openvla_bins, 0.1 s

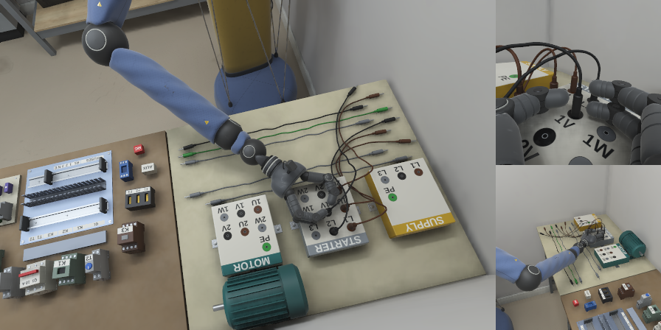R 214 118 764, 76 59 -29, -66 69 -31, 23, tips 0 -23 158, 15 22 160, -15 22 160. Camera 846, -9 -39 -92

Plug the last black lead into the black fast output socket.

120 121 126 128 128 128 39 128 128 128 128 128 128 128 128 128
